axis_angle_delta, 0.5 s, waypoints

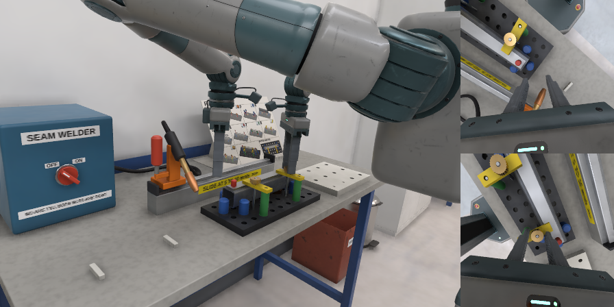R 453 -116 118, 0 0 -100, 81 -58 0, 39. L 494 155 157, 0 0 -100, -70 71 0, 44. Base. Camera -98 726 444, 67 -69 -28, -71 -71 6

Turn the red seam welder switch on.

right position: 0.0 0.0 0.0; rotation: 0.00 0.00 1.00 19.0
left position: 0.0 0.0 0.0; rotation: 0.94 -0.31 -0.15 0.1
base: 0.0 0.0 0.0
